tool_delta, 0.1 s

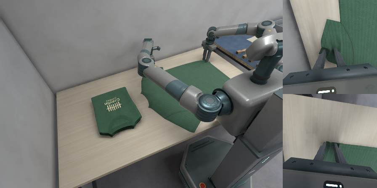R 506 883 1236, 0 100 1, 36 1 -93, 34. L -2 883 1146, 0 100 1, 37 1 -93, 34. Base. Camera 897, -6 72 69, 100 9 0

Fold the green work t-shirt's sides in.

R501503504500500500497 L500502504499500500497 B500500500
